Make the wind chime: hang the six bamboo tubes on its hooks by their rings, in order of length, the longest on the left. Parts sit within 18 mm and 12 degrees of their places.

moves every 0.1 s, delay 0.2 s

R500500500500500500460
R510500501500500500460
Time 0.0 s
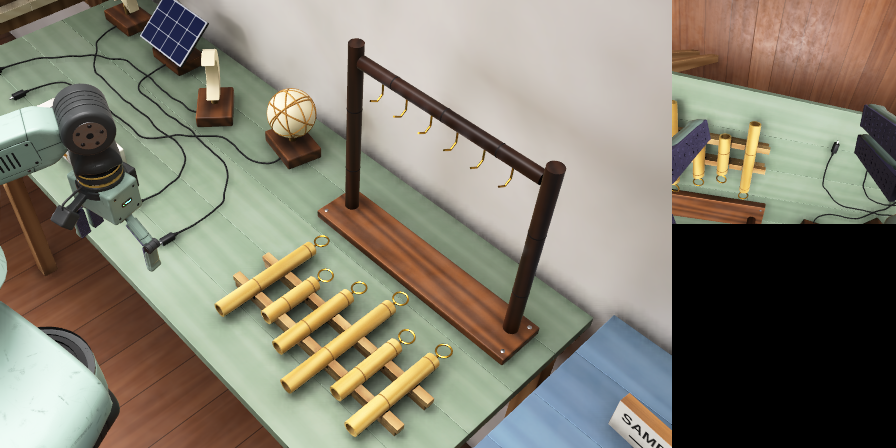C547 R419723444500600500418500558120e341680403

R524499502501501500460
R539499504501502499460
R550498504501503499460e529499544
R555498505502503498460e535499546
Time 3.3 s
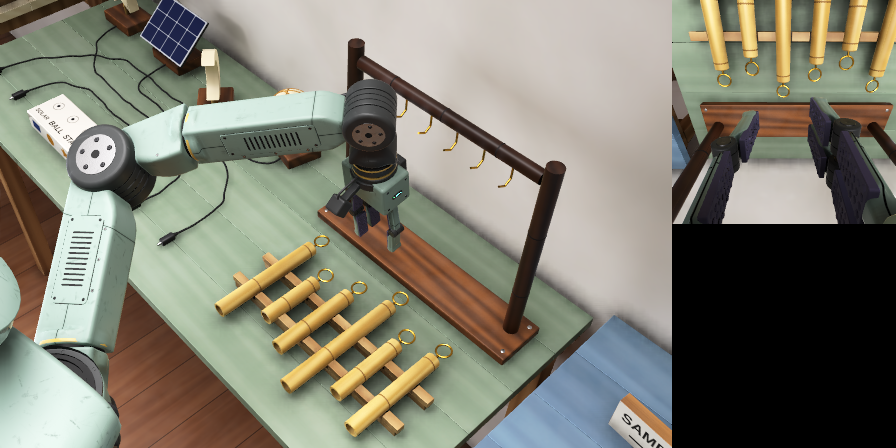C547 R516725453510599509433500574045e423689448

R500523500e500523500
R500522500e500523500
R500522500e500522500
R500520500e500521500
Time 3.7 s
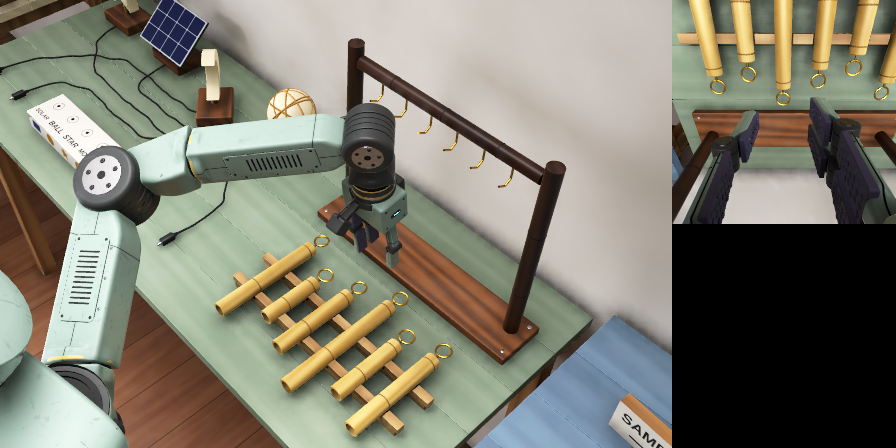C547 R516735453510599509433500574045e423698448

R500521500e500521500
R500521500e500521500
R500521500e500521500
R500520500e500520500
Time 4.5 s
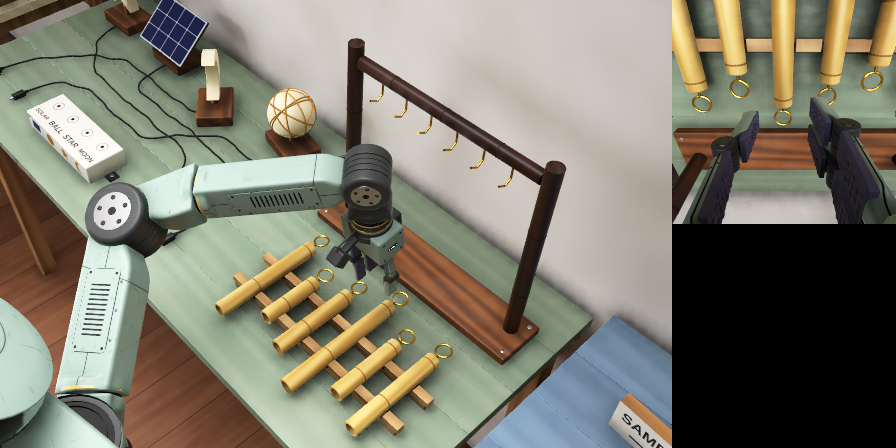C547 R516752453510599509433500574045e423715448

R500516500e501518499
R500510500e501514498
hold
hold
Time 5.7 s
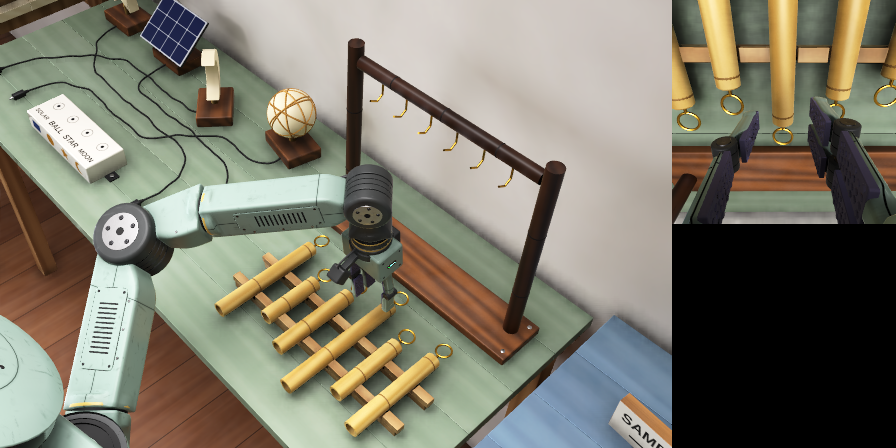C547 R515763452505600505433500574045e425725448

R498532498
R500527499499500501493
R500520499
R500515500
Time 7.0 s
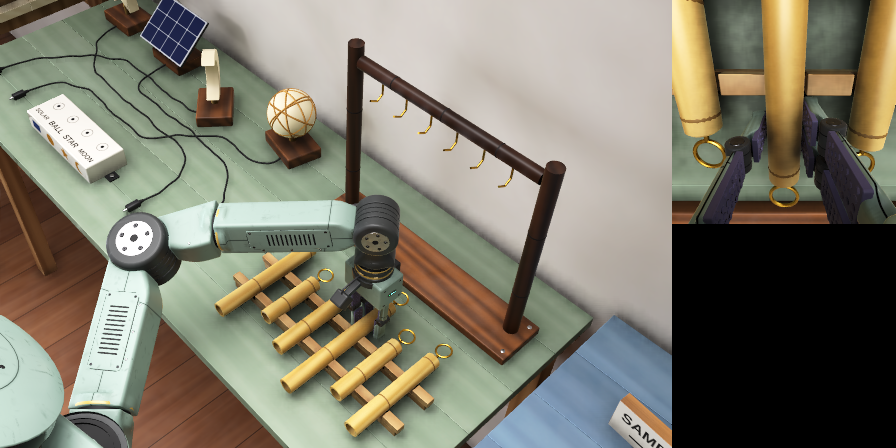C547 R514779451500600500433500574026e425733451

R500492500
R500478500500500500504
R500463500502500498500
R500453500505501494500
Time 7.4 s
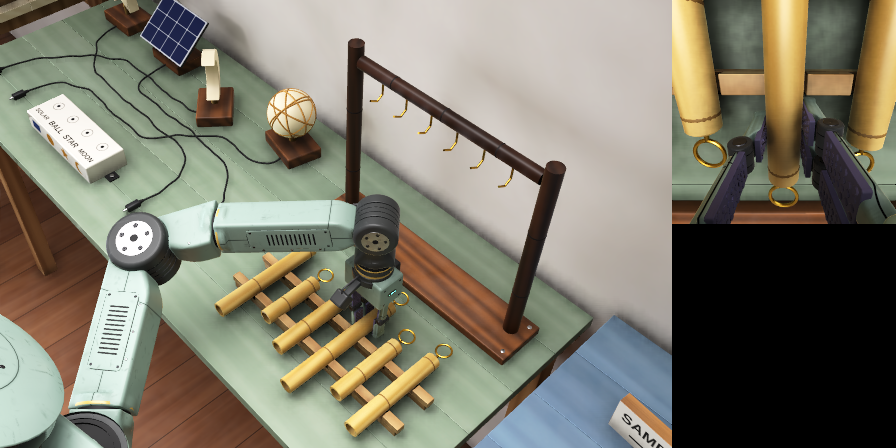C547 R514775451500600500433500574026e425731451

R500450502508501490500
R498453505510501488500
R497458508512501486500
R496461513512501485500
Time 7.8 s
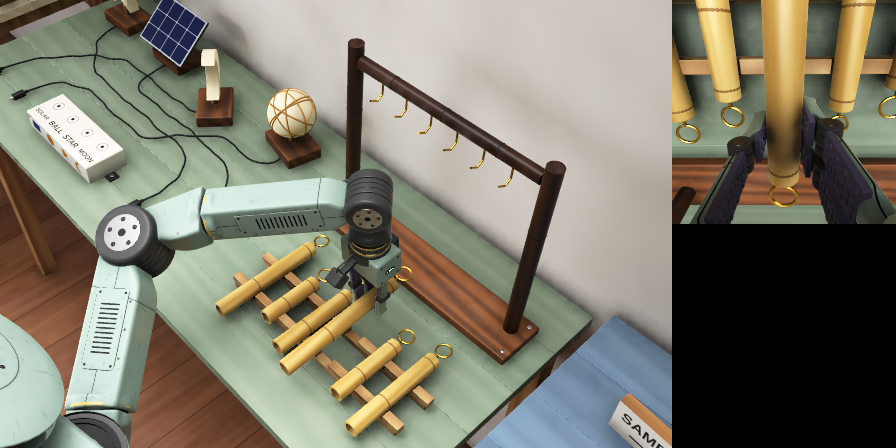C547 R514756451513599510434501575026e420722448

R495465518512501485500e476506502
R495469523512500486500e478512504
R494473528512500486500
R494474530512501486500
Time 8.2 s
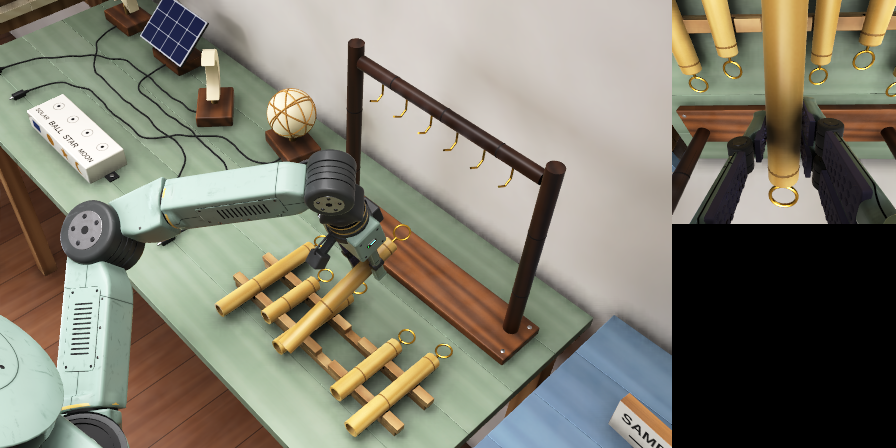C547 R512741459533590527435501576026e410723447

R494477532512501486500
R494480535512501485500
R493482536512501485500
R494485535512501485500
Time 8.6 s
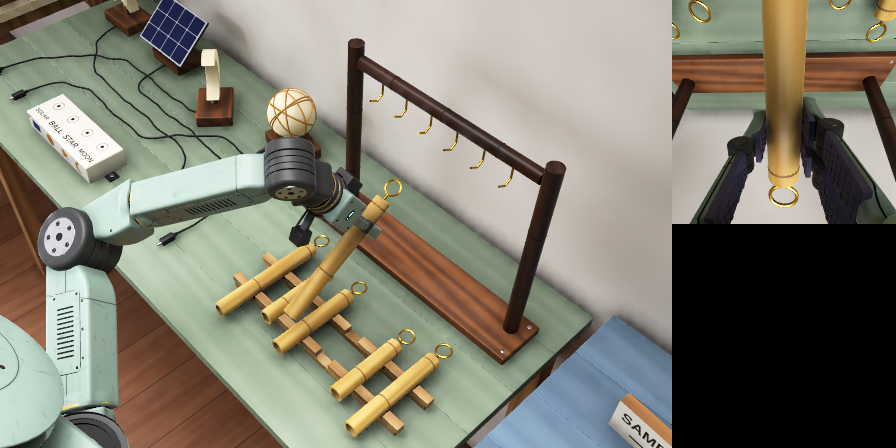C547 R510732470549578539436501577026e399727448

R494487535512500485500e475521500
R495490533512500485500e476521499
R495491532512501485500
R496493528512501486500
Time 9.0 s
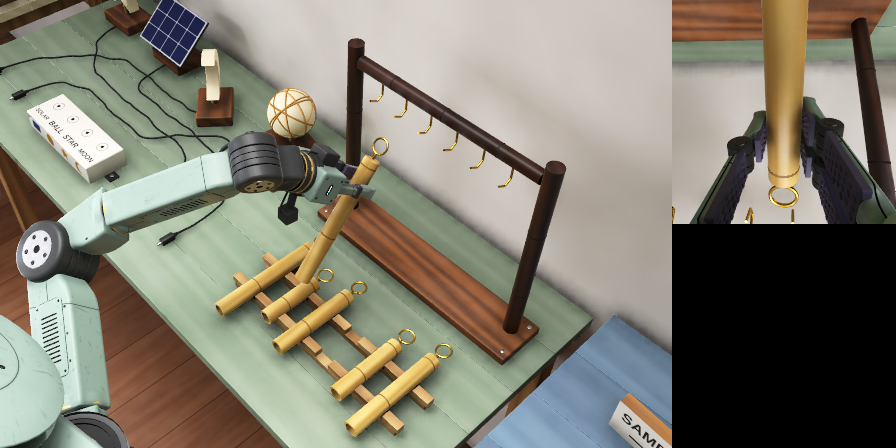C547 R508725485564558550437502578026e389736448

R496495524512501486500
R497496519512501485500
R498497514511500486500
R499498509511500487500
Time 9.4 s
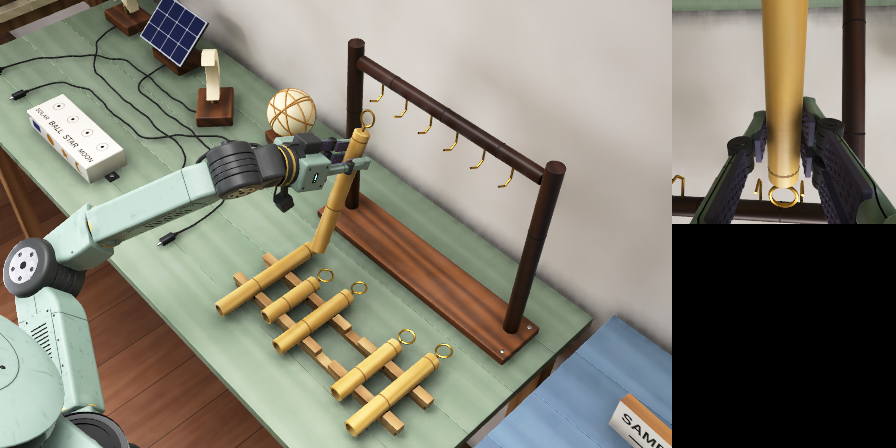C547 R506722497575531558439502579026e382748448

R500499504508500491500
R500500501
R500500500501500499500
hold
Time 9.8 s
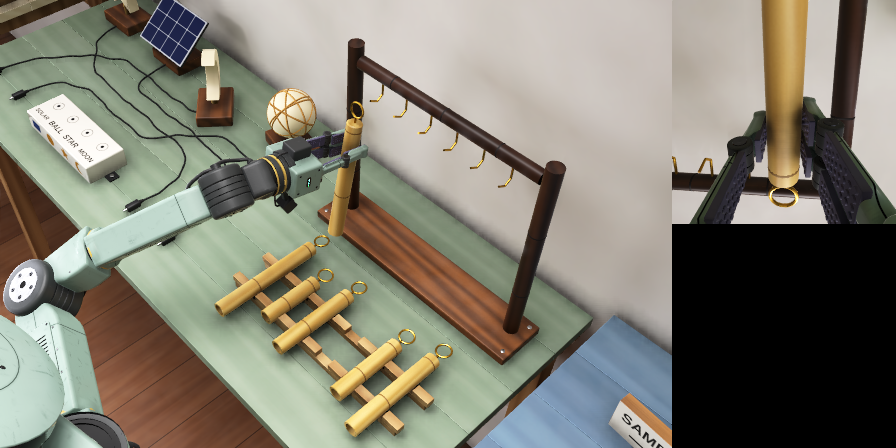C547 R505722499578514560439501579026e380758448

R500500500
R505500505502500497500
R515501514508499491500
R521504519509499489500
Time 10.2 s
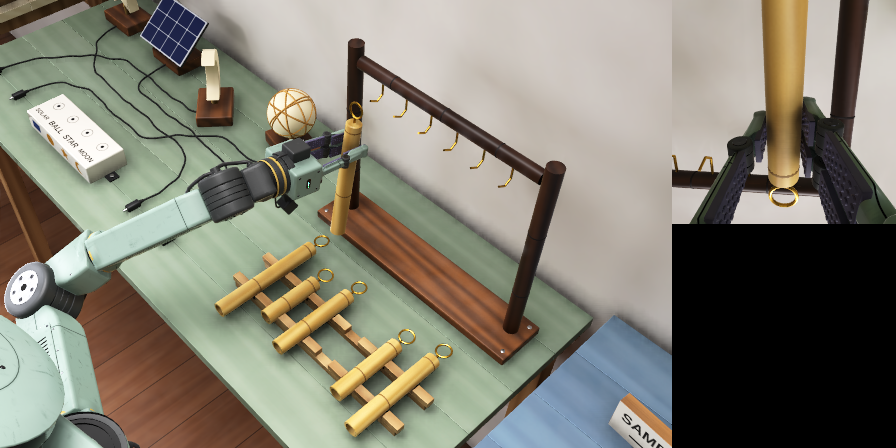C547 R506722500579512561439501579026e381760449

R519505516
R514504512
R511505510
R508508508
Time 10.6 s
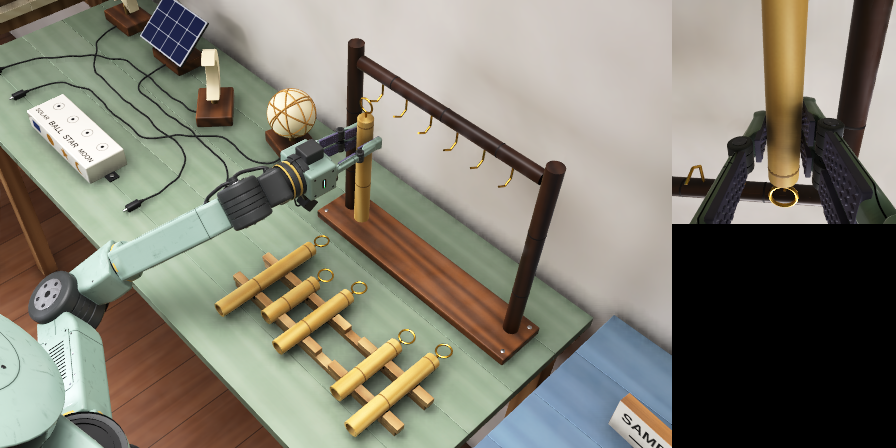C547 R513723507579500562438501579026e389768451

R504509505
R502507502
hold
hold
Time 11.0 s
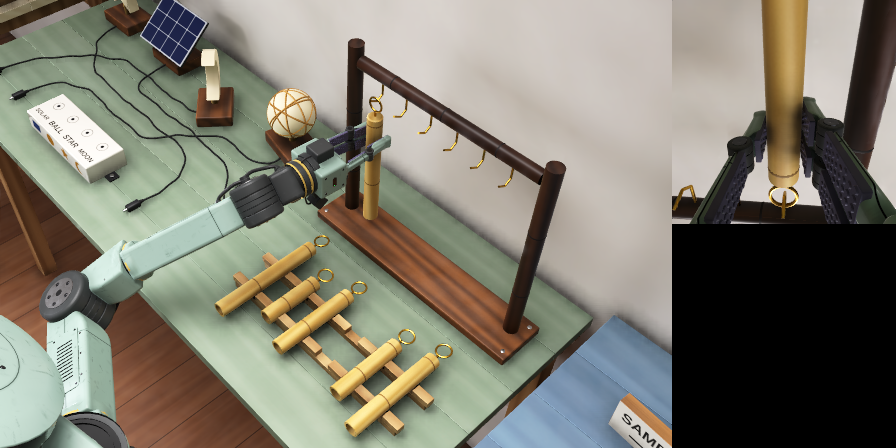C547 R516726509579499562438500579026e391770452

R500503500
hold
R500503500500500500514
hold
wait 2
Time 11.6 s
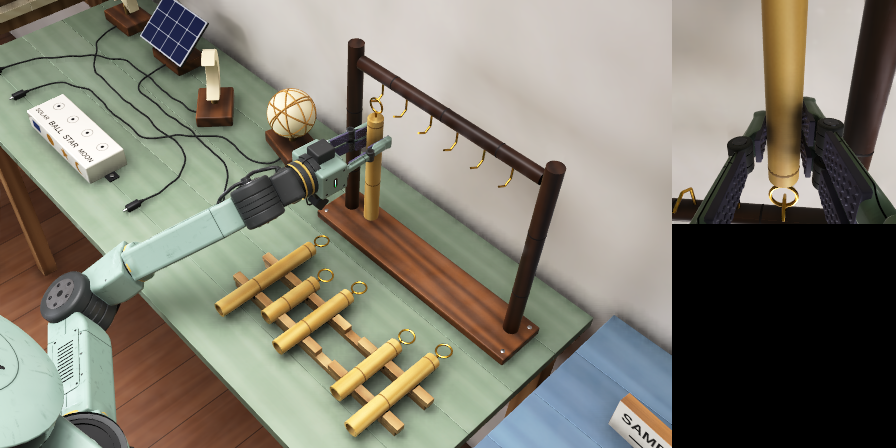C547 R516727509579500562438501579029e391770452

hold
hold
R493500495500500501500
R482500486498500503500e481499494
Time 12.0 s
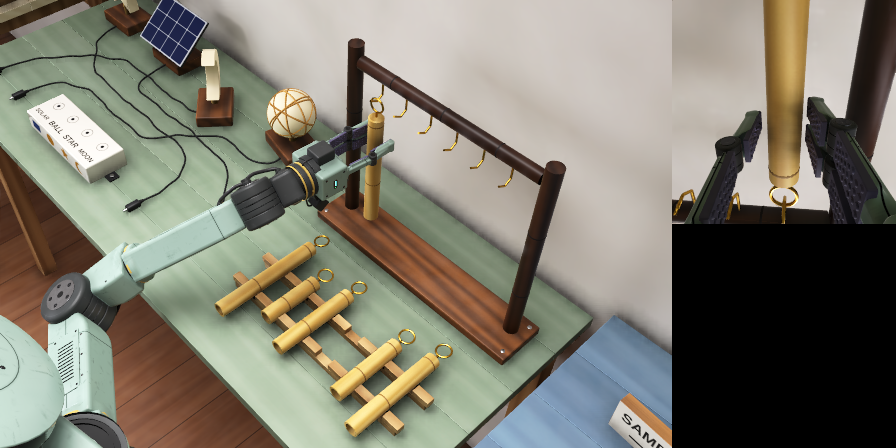C547 R516727509579499562438501579040e391770452

R473501480495500506500
R472503478491500511500
R475507480488499514500
R477510482487499516500
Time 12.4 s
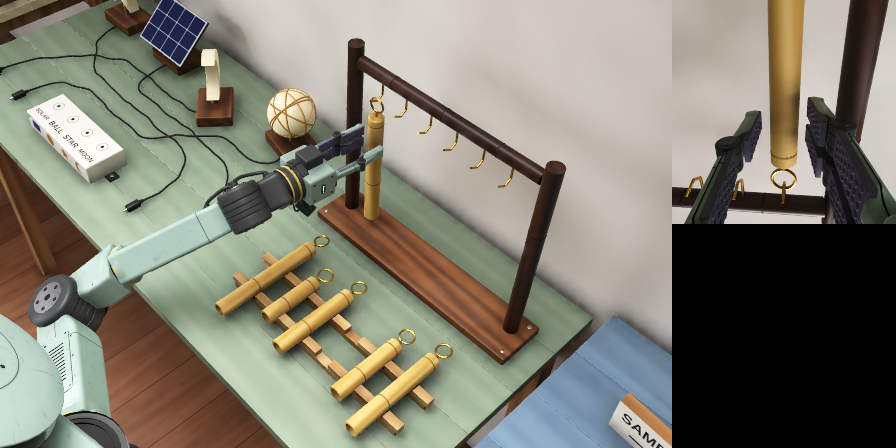C547 R508727503578507562438501578040e381765449

R479514484486499516505
R480517486486500516500
R481519488487500515500
R483520490487499515500
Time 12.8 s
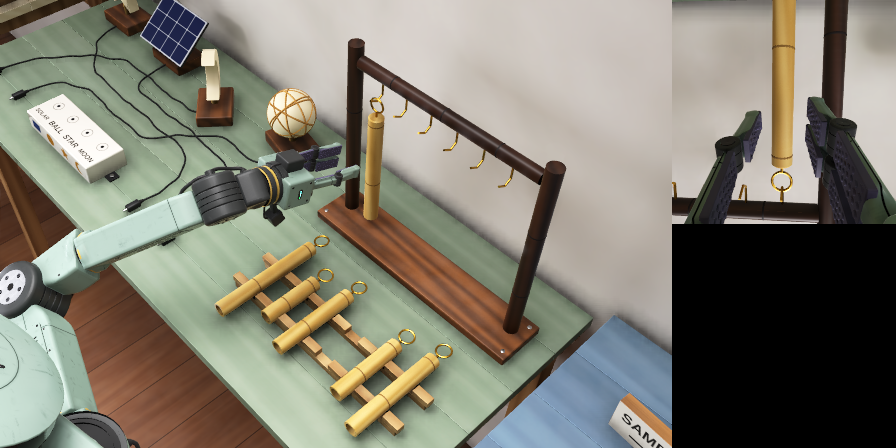C547 R498733495572538558437501577040e375751445

R485521491487499516500e504482499
R486522492487499516500
R487523494487500516500
R488522495487499515500
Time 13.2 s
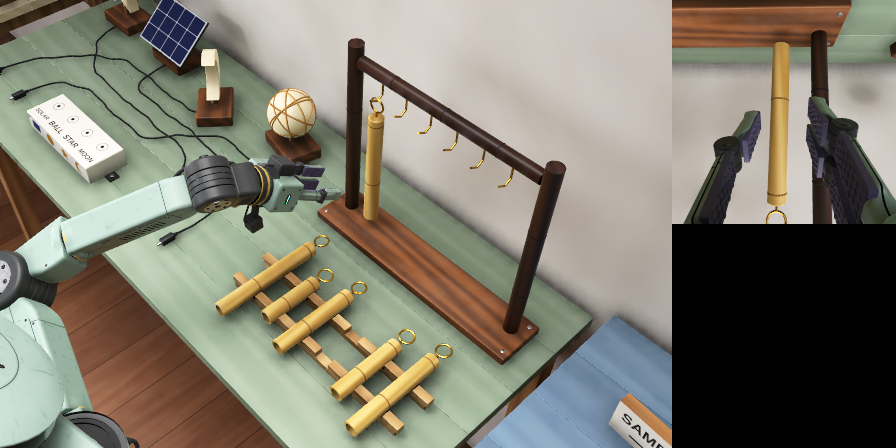C547 R491741491562560551436501577045e375743444

R489522495487499515500
R491521496487499515500
R492520497487499516500
R493517498487499516500
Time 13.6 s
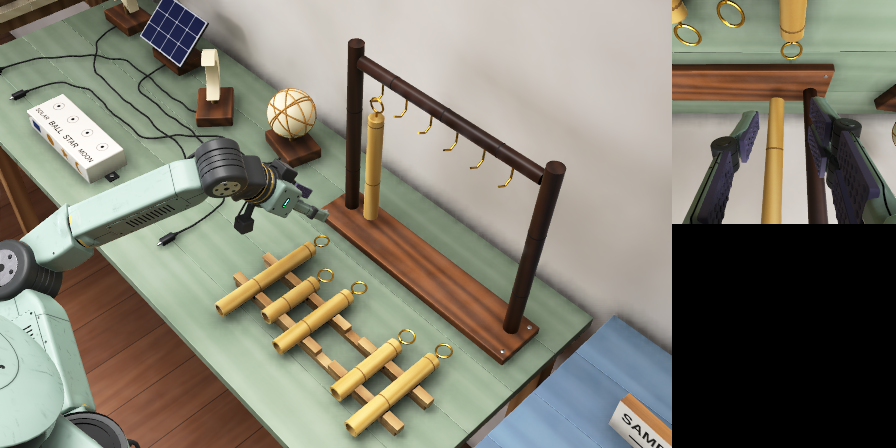C547 R487750489546580539435501576045e380738445

R494515498487499515500
R496512499488499515500
R497509499488499515500
R498506499489499513500
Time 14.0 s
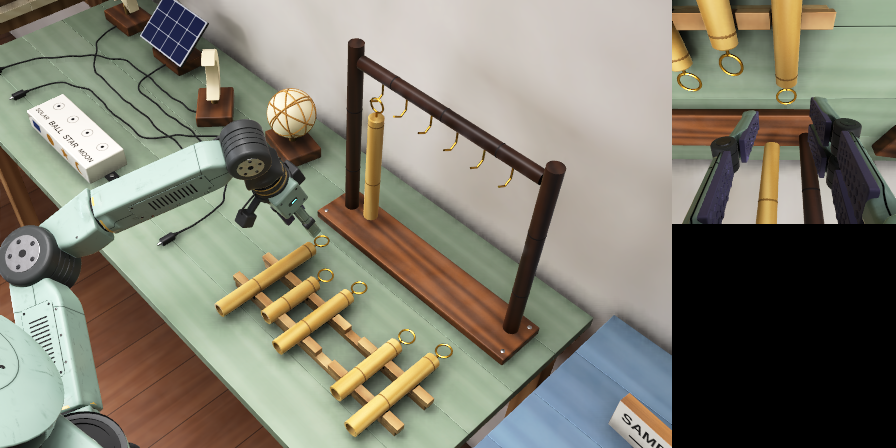C547 R484757488524595521433501574045e390732447

R499503499492500509500
hold
hold
hold
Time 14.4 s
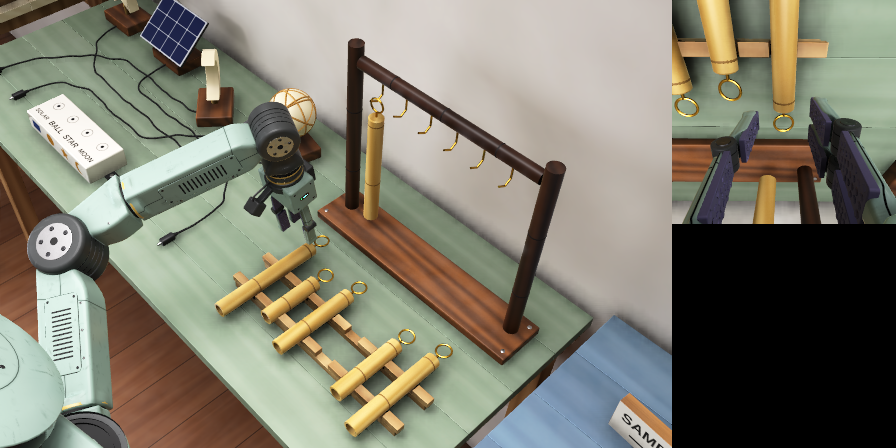C547 R483759488511599509433501574045e399729449

R498509499497499504500
R496519497494500508500
R496528496493500508500
R496532497495500506500
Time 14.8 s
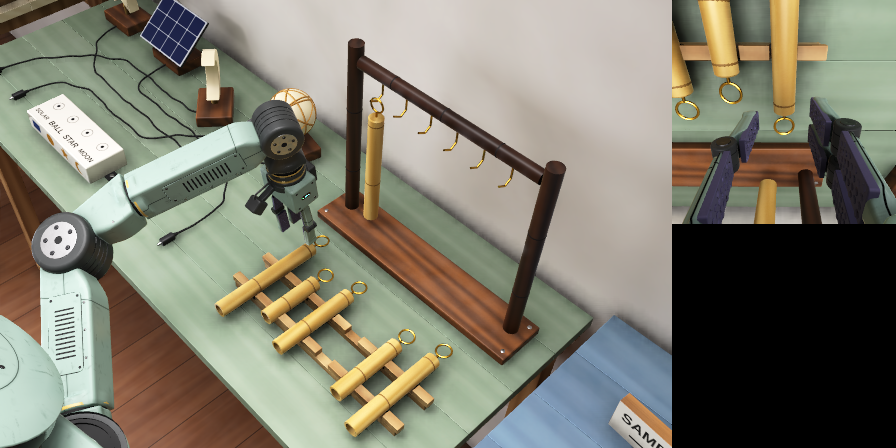C547 R483761488507600506433500574045e401730449

R498531498497500503500
R500526499499500501493
R500520500
R500514500
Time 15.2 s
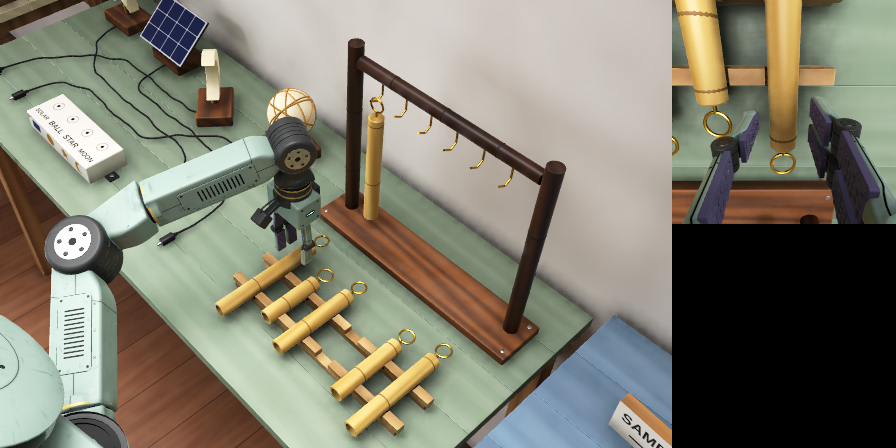C547 R481775486500600500433500574045e401736451

R500508500
hold
hold
R500499500500500500481
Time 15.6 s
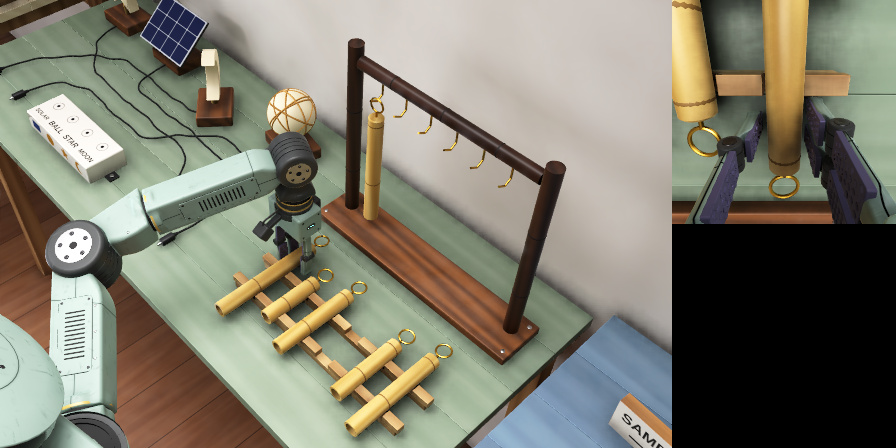C547 R481779486500600500433500574038e401738452

hold
hold
hold
hold
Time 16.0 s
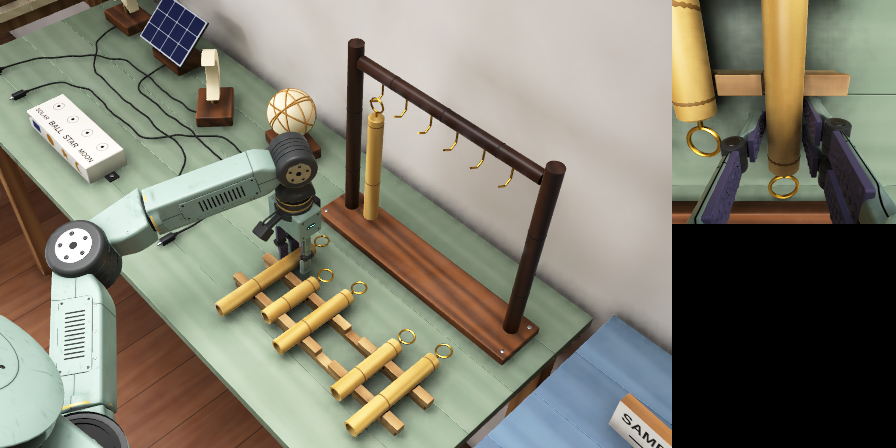C547 R481779486500600500433500574027e401738452

hold
R500498500
R500485500500500500504
R500470500501500499500
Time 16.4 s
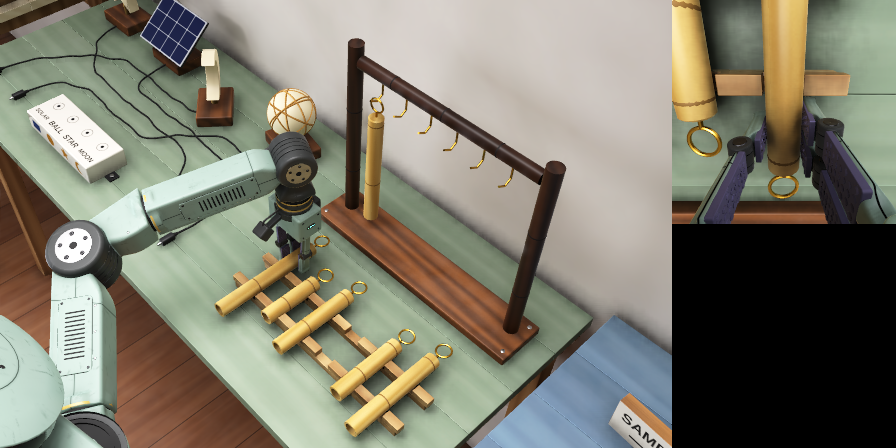C547 R481779486500600500433500574026e401737452

R500456500504500496500
R501450500506500494500
R501450500509499491500
R503453500512499488500
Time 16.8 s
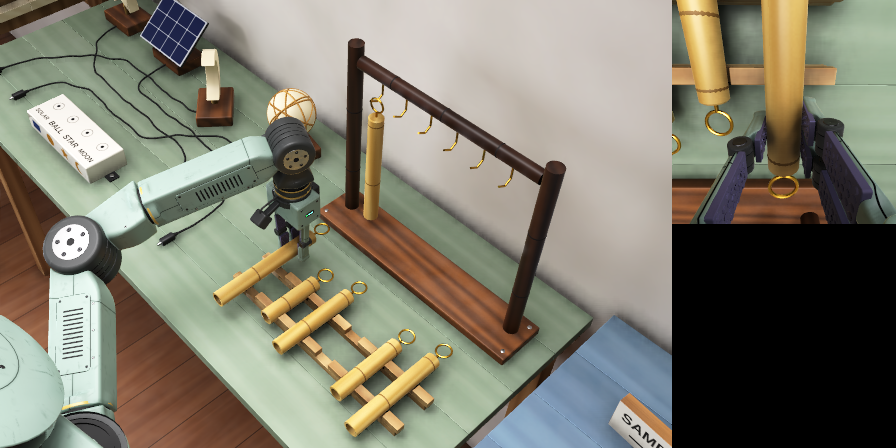C547 R481765487504600504433500574026e400730449

R506456500514499486500
R510461499514499487500
R514465500513499487500
R517467501513499486500
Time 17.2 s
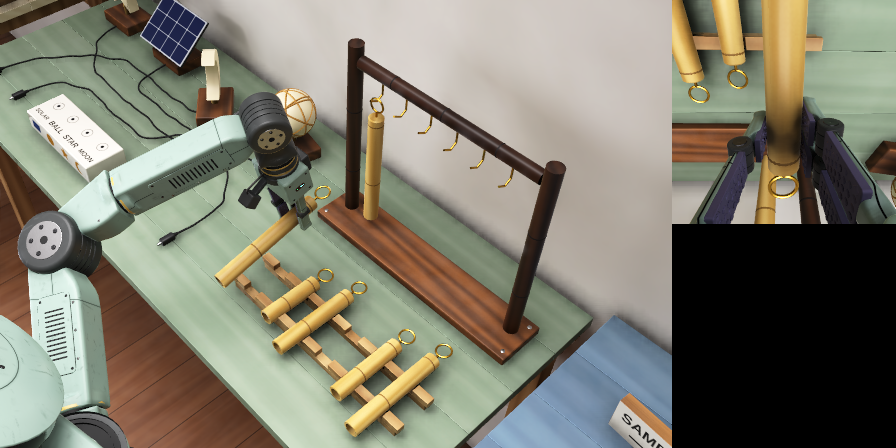C547 R483746486520596521431498573026e393724445

R519471501513500486500e493502499
R521475501514500487500e499511505
R523477502514499487500e501513506
R524480503513499486500
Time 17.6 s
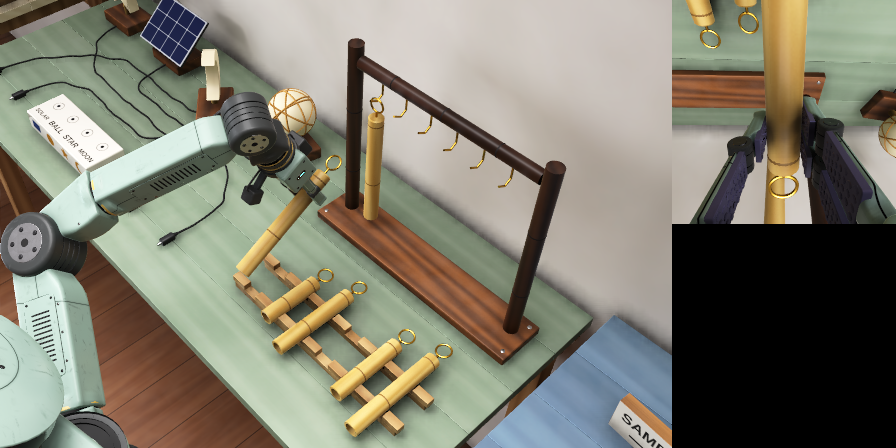C547 R492731487539582541430497572026e391725445

R525482503514499486500
R525485503514499486500
R524488503514499487500
R522490503513499487500
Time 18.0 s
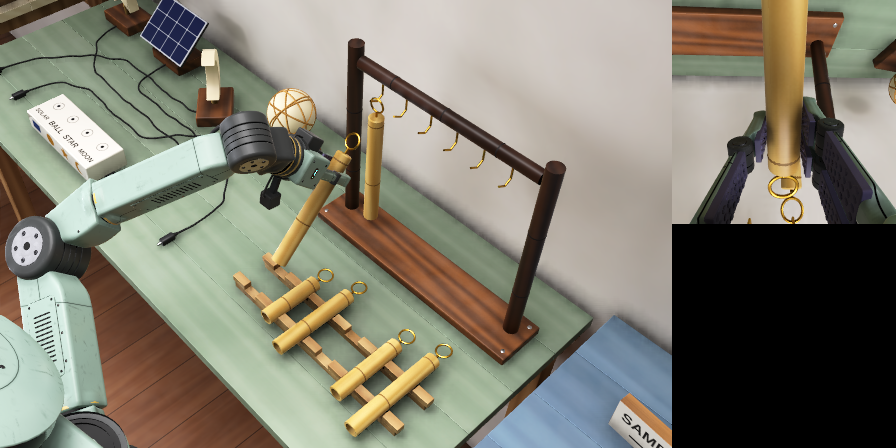C547 R501724488551566555429497570026e391728446

R520492502513500487500
R518493502514500486500
R515495502514499486500
R513497501513499487500
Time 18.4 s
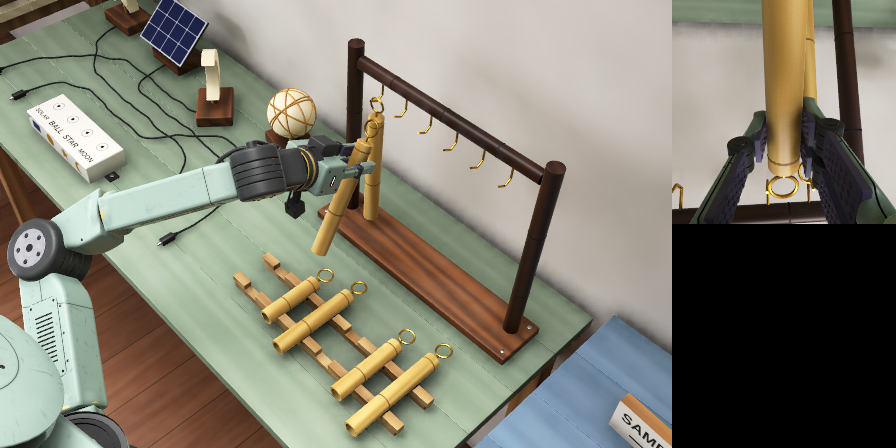C547 R511720489562541567427498569026e390732447

R509497501512499488500e496517504
R504498501511500490500e495514502
R501499500507500494500
hold
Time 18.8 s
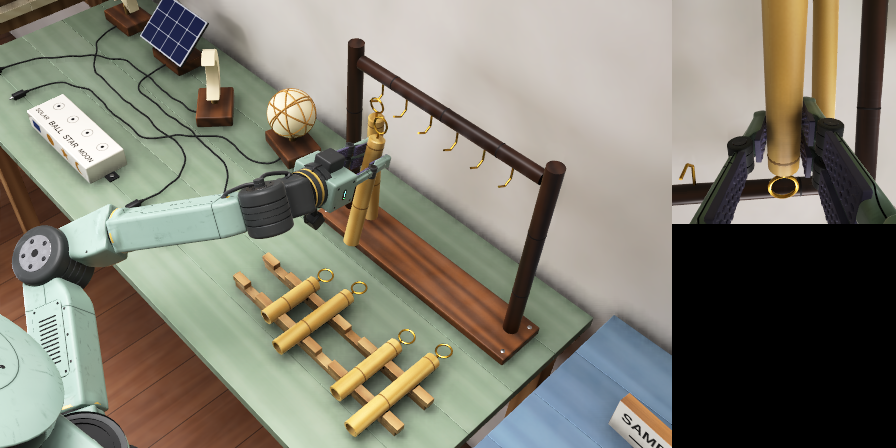C547 R514719489566519573426499567026e389739449

hold
hold
R504501505503500497500
R509502509505500493500
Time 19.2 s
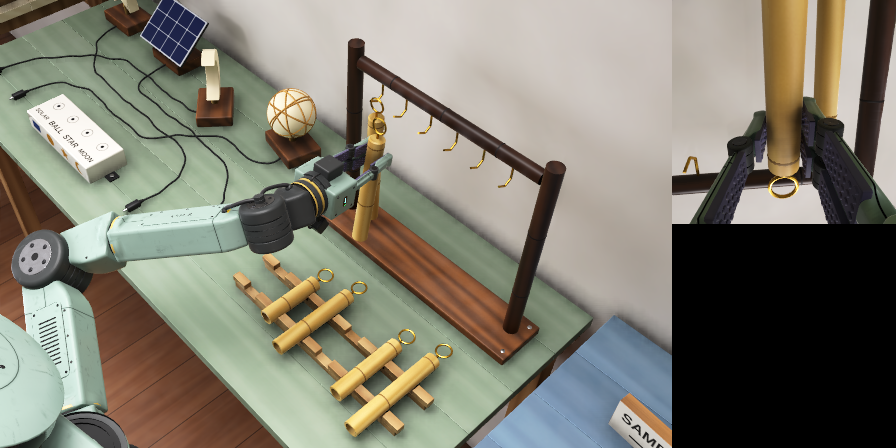C547 R515719489567514573426498567026e389740449

R512503511507499492500
R513502510507499492500
R513502511
R514504512
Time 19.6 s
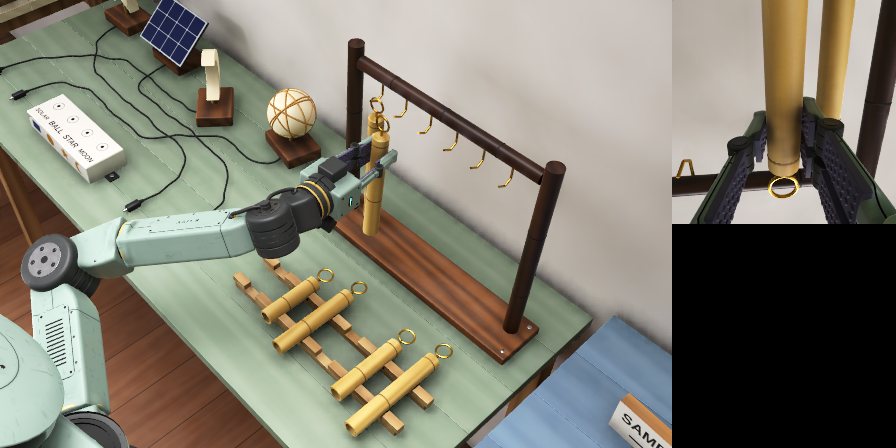C547 R518719493567503574426500567026e392747452

R512505511
R510507509
R506508506
R504508503
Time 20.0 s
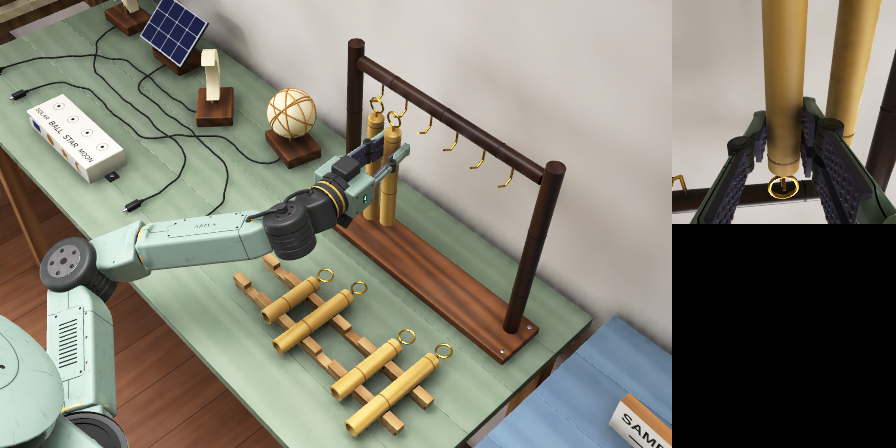C547 R524722498566499575425500566026e397750453

hold
hold
R500504500500500500500
hold
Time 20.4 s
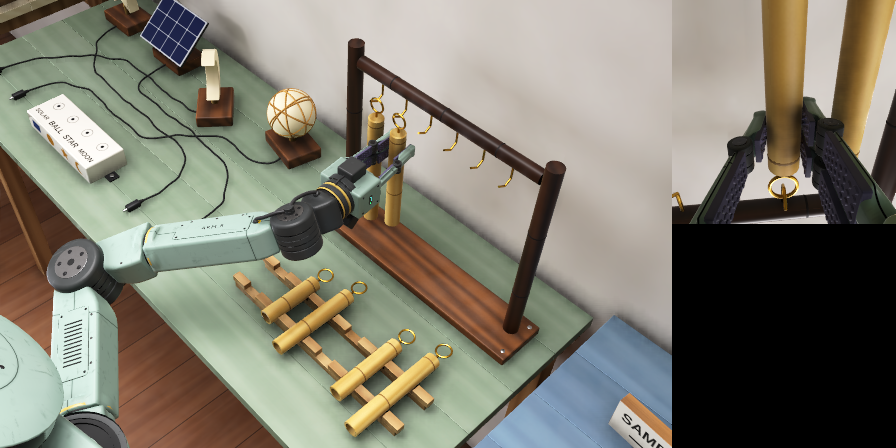C547 R525723499567499575425500567026e398751454

hold
R500504500500500501514
hold
hold
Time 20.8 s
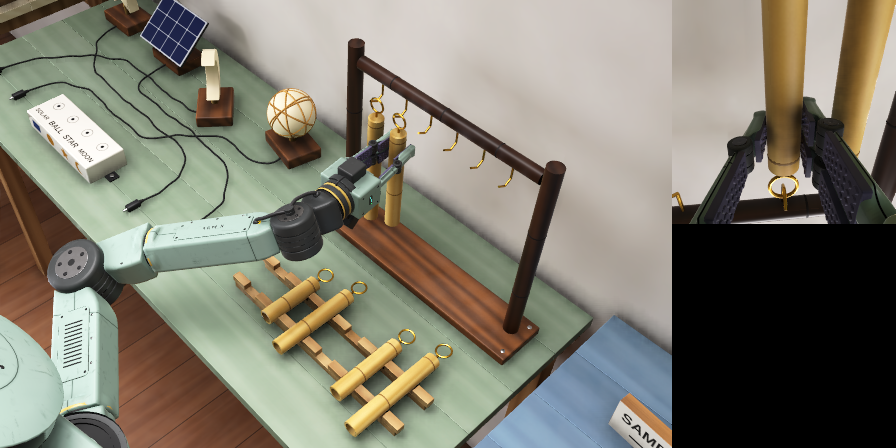C547 R525723499567499575425500567026e398751454

hold
R500499500
hold
R498500498
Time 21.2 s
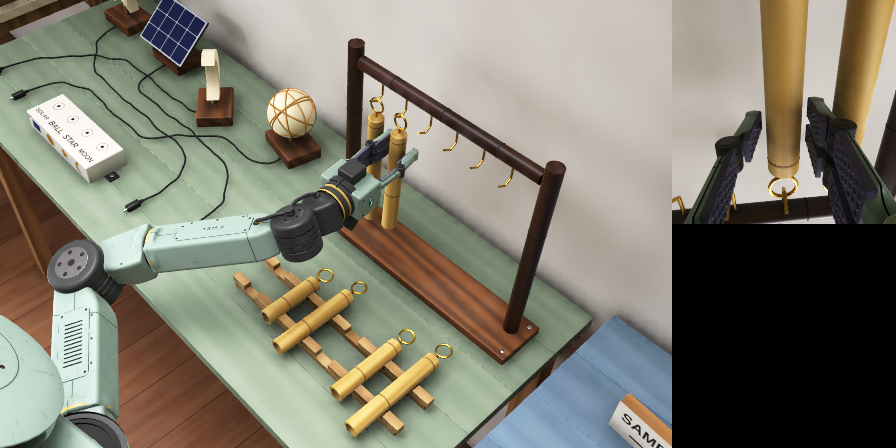C547 R525724499567499575425500567040e398751453

R489500488499500501500
R480500478497501502500
R475501471492501507500
R475505469488501512500
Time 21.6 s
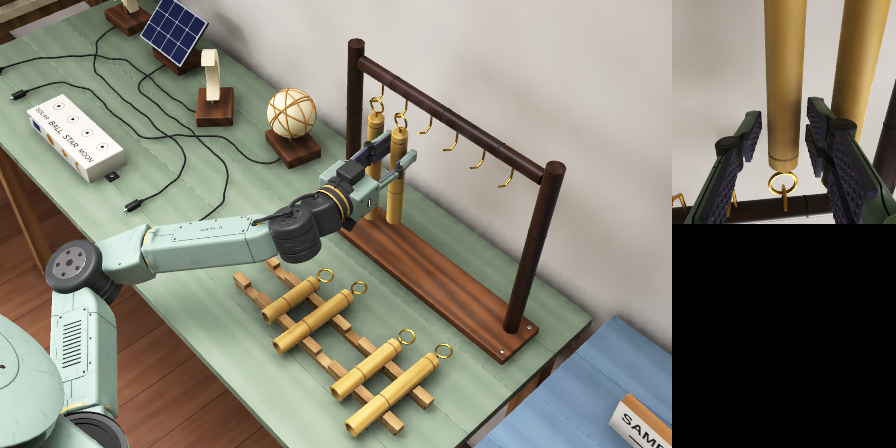C547 R521724494567501574426500567040e394750452

R481509467486501514500e484469489
R488513466486501514505
R496517464485501515500
R502519462485501515500
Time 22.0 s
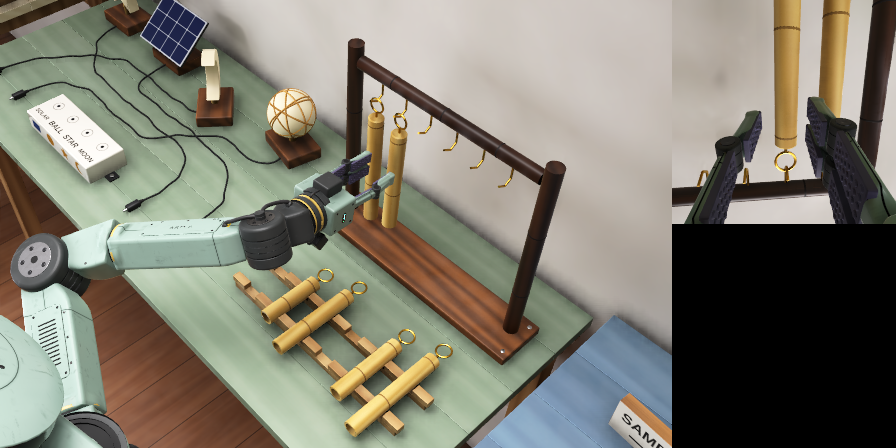C547 R513727481566526571427499568041e387738448

R508521460485501515500
R513522458485502515500
R516523459485502514500e536485503
R519525459486501514500e547499509
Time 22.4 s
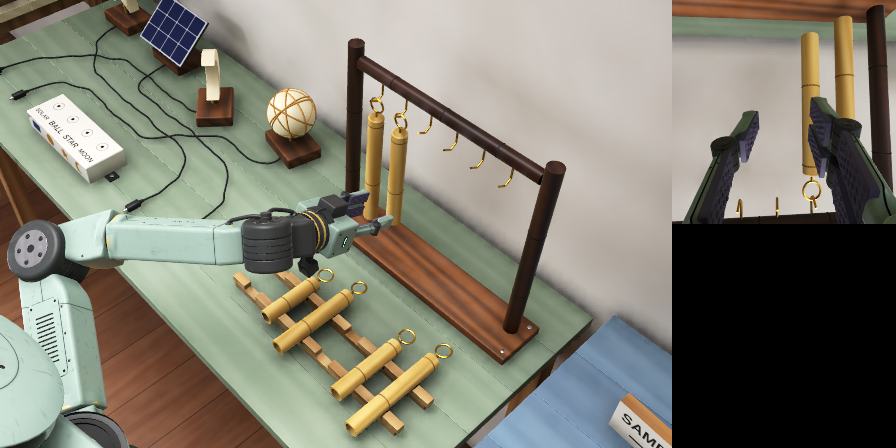C547 R515736464558553562428498570045e395727447

R522525461486501514500e552501508
R524526461485501515500e551497503
R523524463485501515500e549493498
R523523465486501514500
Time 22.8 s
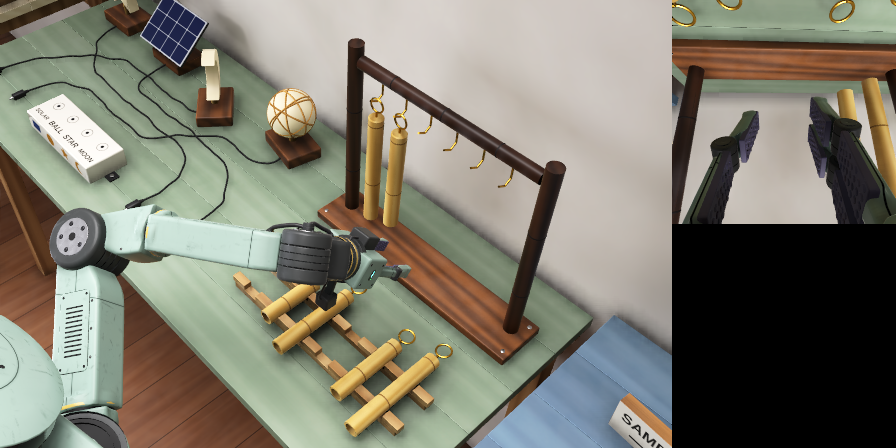C547 R522745450548572550430498571045e414726449

R521520470486501514500
R520518472486502514500
R517515477486502514500
R514513482486501514500
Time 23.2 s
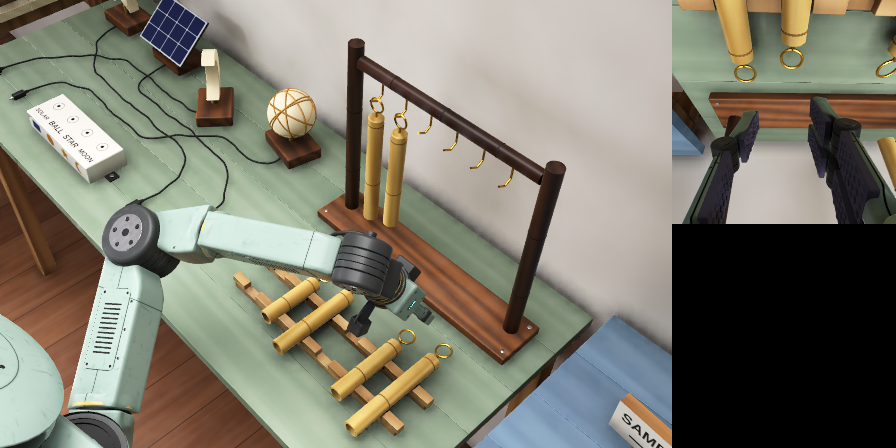C547 R533755435530591530431498573045e433725447

R508508488487501512500e527501492
R505505493488501511500e520500493
R502501497
R501501499498500502500
